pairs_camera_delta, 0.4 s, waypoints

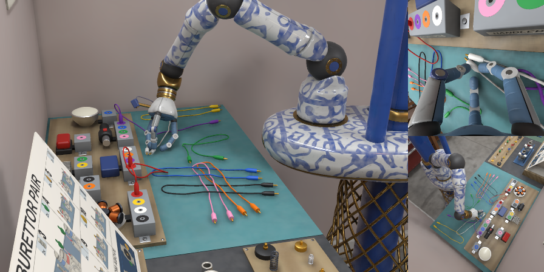R -143 31 1510, -17 97 -19, 23 23 95, 20, tips 0 -20 147, 17 4 144, -17 5 144. Base. Camera 1476, 1 -91 -41

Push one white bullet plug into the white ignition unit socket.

position x=-1 y=+6 z=+0 rotation rx=+0.0 ry=+0.0 rz=-0.2 grip=+7 thumb thumb_x=+0 thumb_y=+0 thumb_z=+0 index index_x=+3 index_y=+8 index_z=+4 middle middle_x=-2 middle_y=+7 middle_z=+4 | base forward=+0 left=+0 turn_left=+0.0
